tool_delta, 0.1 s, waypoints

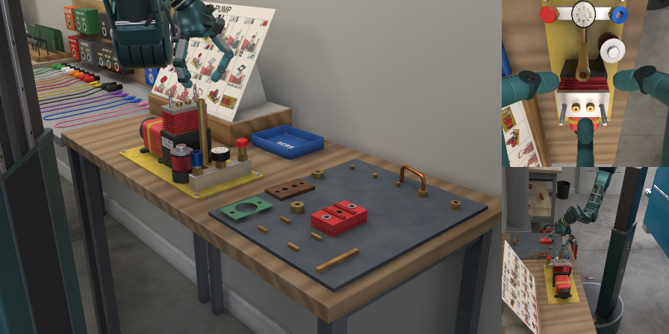R -121 259 1130, 0 100 1, -99 0 -14, 60, tips 0 -37 144, 34 19 145, -34 19 145. Base. Camera 468, -1 38 93, 100 3 0

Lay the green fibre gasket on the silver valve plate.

R558459510500500501499t500499501i500500500m500500500 B500500500
